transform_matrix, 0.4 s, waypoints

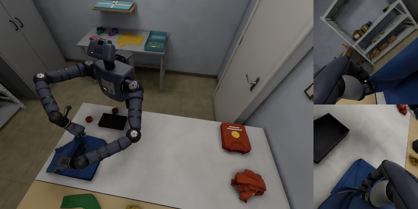R 476 11 956, 6 -17 -98, -35 92 -18, 2, tips 9 33 125, 21 47 125, 5 53 126, -12 47 121, -28 49 110. L 685 92 957, 25 -35 -90, -33 85 -42, 0, tips 23 -39 124, 22 -58 128, 4 -51 125, -12 -48 122, -28 -49 109. Base. Camera 632 721 1908, -55 -31 -78, -51 86 2
right matrix: -0.933 -0.354 0.062 0.476 -0.359 0.917 -0.174 0.011 0.005 -0.185 -0.983 0.956; gripper: 0.002; thumb: 0.009 0.033 0.125; index: 0.021 0.047 0.125; middle: 0.005 0.053 0.126; ring: -0.012 0.047 0.121; little: -0.028 0.049 0.110
left matrix: -0.913 -0.325 0.248 0.685 -0.397 0.849 -0.348 0.092 -0.098 -0.416 -0.904 0.957; gripper: 0.000; thumb: 0.023 -0.039 0.124; index: 0.022 -0.058 0.128; middle: 0.004 -0.051 0.125; ring: -0.012 -0.048 0.122; little: -0.028 -0.049 0.109
base: 0.000 0.000 0.000

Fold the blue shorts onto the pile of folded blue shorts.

right matrix: -0.933 -0.350 0.081 0.463 -0.359 0.909 -0.210 0.044 0.000 -0.225 -0.974 0.929; gripper: 0.000; thumb: 0.019 0.071 0.107; index: 0.019 0.030 0.116; middle: 0.005 0.041 0.120; ring: -0.012 0.043 0.119; little: -0.027 0.049 0.110
left matrix: -0.918 -0.325 0.228 0.672 -0.390 0.842 -0.373 0.126 -0.071 -0.432 -0.899 0.930; thumb: 0.020 -0.072 0.108; index: 0.019 -0.032 0.116; middle: 0.005 -0.041 0.120
base: 0.000 0.000 0.001
